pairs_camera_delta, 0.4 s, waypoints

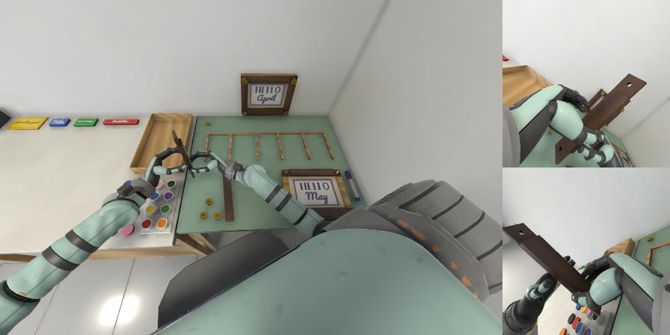R -192 -9 546, -93 26 -26, -36 -79 49, 27, tips 13 20 104, 18 59 105, 4 60 104. L -208 -29 505, 92 -31 23, 39 78 -49, 47, tips 13 -9 105, 18 -69 106, 4 -69 105. Base. Head -27 53. Camera 616, 3 -54 -84

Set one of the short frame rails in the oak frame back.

R: position x=-5 y=+1 z=-1 rotation rx=+0.1 ry=+0.2 rz=+0.2 grip=-15 thumb thumb_x=+1 thumb_y=+18 thumb_z=-5 index index_x=+0 index_y=-12 index_z=-3 middle middle_x=+0 middle_y=-5 middle_z=-2 | L: position x=+0 y=+0 z=+0 grip=-1 thumb thumb_x=+0 thumb_y=-2 thumb_z=+0 index index_x=+0 index_y=+1 index_z=+0 middle middle_x=+0 middle_y=+1 middle_z=+0 | base forward=+0 left=+0 turn_left=+0.0
